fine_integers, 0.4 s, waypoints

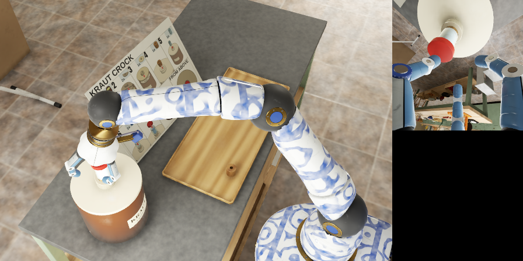R 633 166 1177, 30 8 -95, -34 94 -4, 63, tips 0 -39 147, 34 20 146, -34 20 147. Base. Camera 154 560 2068, 27 -54 -80, -90 -43 -2
63265,16597,117749,-5002,27799,294,6274,0,-3929,14674,3397,1980,14618,-3409,1997,14661,0,0,0

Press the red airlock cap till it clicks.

63325,16483,116950,-4959,27814,306,6298,0,-3939,14672,3410,1996,14616,-3427,2005,14660,3,2,0
